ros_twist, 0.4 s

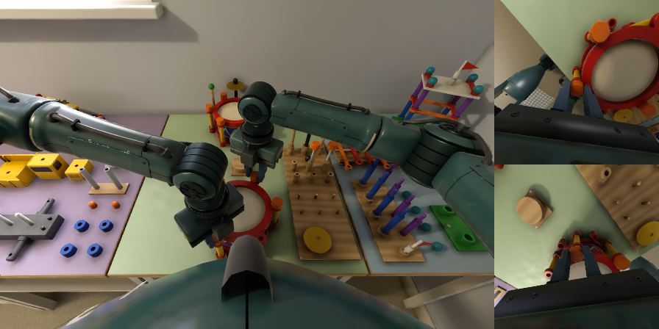R 465 -21 112, 1 0 -100, -49 -87 0, 24. L 299 62 112, 0 0 -100, 64 -77 0, 24. Base. Head 0 48. Camera 108 0 546, 67 0 -74, 0 -100 0

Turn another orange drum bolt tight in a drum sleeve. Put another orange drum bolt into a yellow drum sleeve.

right_twist: {linear: {x: -0.001, y: -0.001, z: -0.002}, angular: {x: 0.00, y: 0.00, z: -1.93}}
right_gripper: {position: 0.016}
left_twist: {linear: {x: -0.001, y: 0.001, z: -0.001}, angular: {x: 0.00, y: 0.00, z: -2.24}}
left_gripper: {position: 0.015}
cmd_vel: {linear: {x: 0.000, y: 0.000}, angular: {z: 0.000}}
head: {pan: 0.00, tilt: 0.00}
